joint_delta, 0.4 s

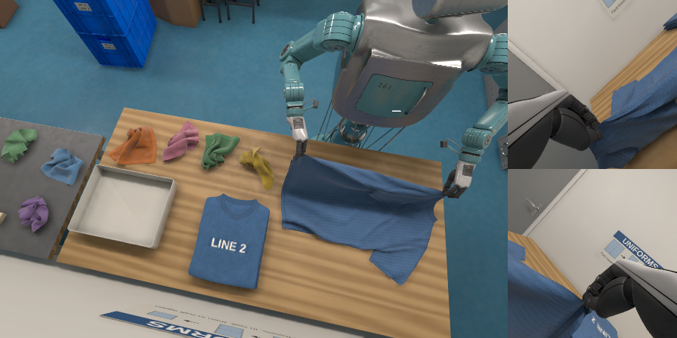R joints -27 25 20 144 40 -49 -5, 363 -287 1052, 47 12 -87, 85 21 49, 0, tips 14 46 122, 21 51 124, 4 52 123. L joints -25 51 -7 133 -2 -48 52, 363 308 949, 29 0 -96, -96 0 -29, 0, tips 17 -42 123, 21 -57 126, 5 -55 125. Torso joints 420. Base. Camera 816 -358 1982, -36 -8 -93, -20 98 -1

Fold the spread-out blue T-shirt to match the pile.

R394476499495503570449501t507532479i498477487m500490495 L419459505474435560507500t504463479i499528486m499513493 B500500500
